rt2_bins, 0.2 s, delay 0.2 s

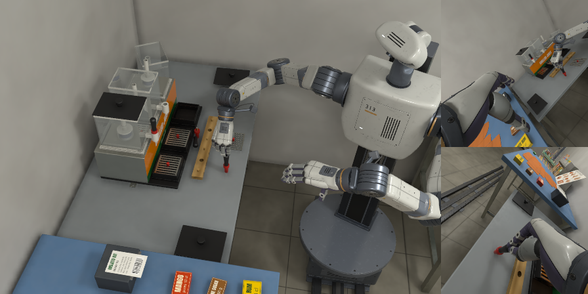R 311 -497 116, 0 -1 -100, 93 36 0, 0, tips 14 41 124, 23 48 125, 6 48 124, -10 41 60, -21 40 54. L 573 -88 458, 0 -36 -93, 0 93 -36, 96, tips 15 12 123, 21 -106 124, 4 -106 125, -13 -107 122, -28 -104 102. Base. Camera 1433 153 1527, -59 -35 -73, -52 85 1

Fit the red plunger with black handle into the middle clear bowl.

0 128 128 128 128 128 128 255 128 129 127 128 127 127 128 128 128 128 128 127 128 128 128 128 128 128 128 128 128 0 128 128 128 128 128 128 128 128 128 128 128 128 128 128 128 128 128 128
